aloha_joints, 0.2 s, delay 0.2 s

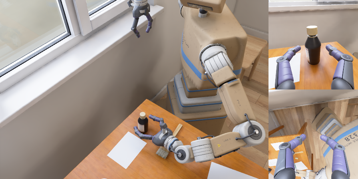R joints 167 -19 -130 65 -36 87 -19, 339 23 278, -3 3 -100, -81 -58 1, 41, tips 0 -29 146, 0 29 147. L joints -27 60 39 102 -49 45 133, 378 396 58, 59 -79 -15, -80 -60 0, 73, tips 0 45 146, 0 -45 147. Torso joints 289. Camera 423 1011 937, -1 -68 -73, -100 8 -5
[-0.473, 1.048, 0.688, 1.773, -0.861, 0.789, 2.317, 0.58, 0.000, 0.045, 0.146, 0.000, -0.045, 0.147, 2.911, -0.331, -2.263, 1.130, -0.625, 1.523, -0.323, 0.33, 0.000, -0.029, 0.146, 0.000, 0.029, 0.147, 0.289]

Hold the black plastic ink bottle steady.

[-0.474, 1.048, 0.688, 1.774, -0.861, 0.789, 2.318, 0.45, 0.000, 0.036, 0.146, 0.000, -0.036, 0.147, 2.911, -0.331, -2.263, 1.130, -0.625, 1.523, -0.323, 0.33, 0.000, -0.030, 0.147, 0.000, 0.029, 0.147, 0.289]
